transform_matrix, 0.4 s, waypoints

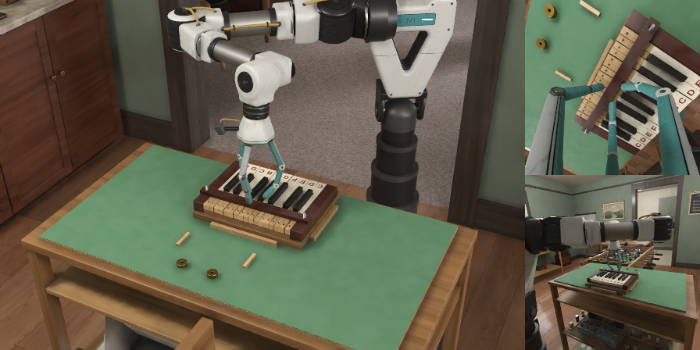R 423 -440 95, 10 -5 -99, -86 50 -11, 38, tips 0 -26 200, 22 13 200, -22 13 200. Base. Camera 1845 -456 1072, -84 2 -54, 4 100 -3
matrix: -0.499 -0.861 0.101 0.423 -0.867 0.496 -0.052 -0.440 -0.005 -0.113 -0.994 0.095; gripper: 0.038; thumb: 0.000 -0.026 0.200; index: 0.022 0.013 0.200; middle: -0.022 0.013 0.200
base: 0.000 0.000 0.000

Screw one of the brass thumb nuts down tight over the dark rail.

matrix: -0.347 -0.937 0.035 0.534 -0.938 0.346 -0.016 -0.563 0.003 -0.038 -0.999 0.109; thumb: 0.000 -0.025 0.200; index: 0.022 0.012 0.199
